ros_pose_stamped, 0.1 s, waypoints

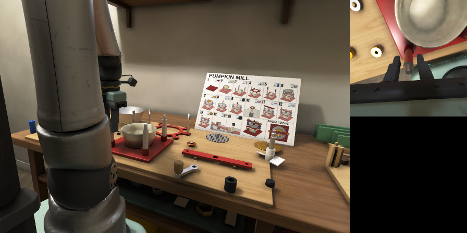R 295 155 903, 0 0 -100, -25 -97 0, 32. Base. Camera -199 -274 1117, 89 37 -26, 39 -92 5
pose: {position: {x: 0.2945, y: 0.1551, z: 0.9035}, orientation: {x: -0.992, y: 0.126, z: 0.000, w: 0.002}}
gripper: {position: 0.0322}
base: {forward: 0.0000, left: 0.0000, turn_left: 0.000}

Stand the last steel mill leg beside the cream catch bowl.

pose: {position: {x: 0.2944, y: 0.1552, z: 0.9041}, orientation: {x: -0.992, y: 0.126, z: 0.005, w: 0.000}}
gripper: {position: 0.0319}
base: {forward: 0.0000, left: 0.0005, turn_left: 0.000}
